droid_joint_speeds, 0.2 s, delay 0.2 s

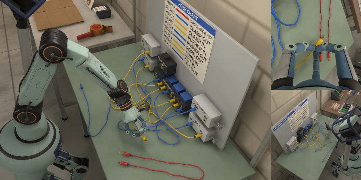R joints -7 14 122 103 -34 18, 483 -71 87, 43 -48 -77, -60 -78 15, 2, tips 0 -10 132, 6 3 130, -8 6 133. Torso joints 221. Base. Camera 447 -811 1105, 1 72 -70, 100 -2 0

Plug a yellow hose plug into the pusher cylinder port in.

[0.23, -0.04, -0.06, -0.52, 0.54, -0.17, 1.00, 0.000, 0.005, -0.005, -0.008, -0.002, -0.002, 0.006, -0.002, -0.006, 0.000, 0.000, 0.000, 0.00]
